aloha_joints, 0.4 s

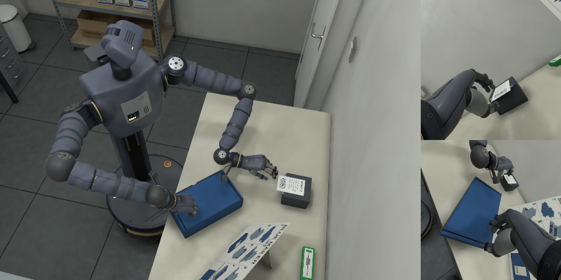R joints 119 29 -132 93 -42 38 141, 545 -84 150, -3 -10 -99, 28 96 -11, 29, tips 15 25 124, 21 69 126, 4 69 126, -12 70 122, -27 71 109. L joints 71 45 -99 104 -10 -100 109, 627 309 103, 57 45 -69, -54 -42 -73, 31, tips 15 -24 124, 24 -70 125, 6 -70 125, -10 -40 67, -21 -39 60. Torso joints 687. Base. Camera 1076 -374 1437, -46 37 -81, 61 79 1
[1.231, 0.781, -1.723, 1.820, -0.173, -1.737, 1.901, 0.33, 0.015, -0.024, 0.124, 0.024, -0.070, 0.125, 0.006, -0.070, 0.125, -0.010, -0.040, 0.067, -0.021, -0.039, 0.060, 2.081, 0.498, -2.302, 1.625, -0.740, 0.661, 2.468, 0.31, 0.015, 0.025, 0.124, 0.021, 0.069, 0.126, 0.004, 0.069, 0.126, -0.012, 0.070, 0.122, -0.027, 0.071, 0.109, 0.687, 0.000, 0.000, 0.000]

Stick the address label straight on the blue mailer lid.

[1.223, 0.771, -1.744, 1.772, -0.182, -1.704, 1.934, 0.33, 0.015, -0.024, 0.124, 0.024, -0.070, 0.126, 0.006, -0.070, 0.125, -0.010, -0.040, 0.066, -0.021, -0.038, 0.059, 2.077, 0.495, -2.301, 1.619, -0.739, 0.664, 2.466, 0.30, 0.015, 0.024, 0.124, 0.021, 0.069, 0.126, 0.004, 0.069, 0.126, -0.012, 0.070, 0.122, -0.027, 0.072, 0.109, 0.688, 0.000, 0.000, 0.000]
